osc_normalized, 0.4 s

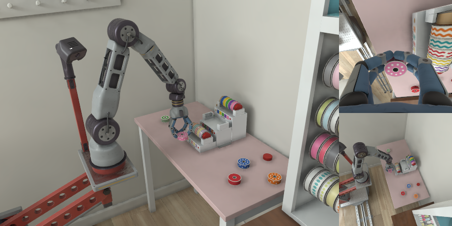R 686 -11 101, -2 -15 -99, 99 -16 0, 0, tips 18 -11 141, 18 4 138, -18 33 146, -18 -33 146. Base. Camera 84 -1174 856, 38 81 -44, 89 -45 -6

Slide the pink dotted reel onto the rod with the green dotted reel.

[0.447, 0.295, 0.241, 0.002, 0.004, 0.069, 0.99, 0.000, 0.000, 0.000, 0.000, 0.011, 0.008, 0.000, 0.000, 0.000, 0.000, 0.000, 0.000, 0.000, 0.000, 0.000]
